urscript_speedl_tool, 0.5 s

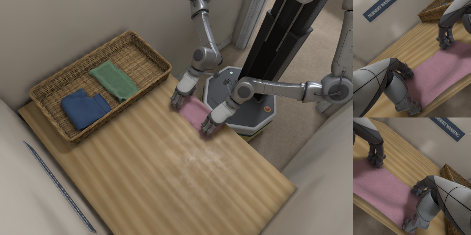R 101 1073 647, 0 100 -2, -68 -1 -73, 82, tips 11 2 134, 25 99 135, 7 101 135, -12 100 132. L 220 1073 527, -3 100 0, 77 2 64, 76, tips 11 -5 134, 25 -97 135, 7 -96 135, -12 -97 131. Base. Camera 1089, 5 89 46, 100 -6 0

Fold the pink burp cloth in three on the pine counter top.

speedl(in_tool([0.000, 0.000, 0.000, -0.01, 0.00, 0.00]), a=5) # right
rq_move(96) # right
set_thumb([0.000, 0.030, 0.000]) # right
set_index([-0.002, -0.020, 0.000]) # right
set_middle([0.000, -0.010, 0.000]) # right
set_ring([0.000, -0.011, 0.000]) # right
speedl(in_tool([0.000, 0.000, 0.000, 0.00, 0.00, 0.00]), a=5) # left
rq_move(69) # left
set_thumb([0.000, 0.000, 0.000]) # left
set_index([0.000, 0.000, 0.000]) # left
set_middle([-0.002, -0.002, 0.000]) # left
set_ring([0.000, 0.000, 0.000]) # left
set_base([0.000, 0.000, 0.000])
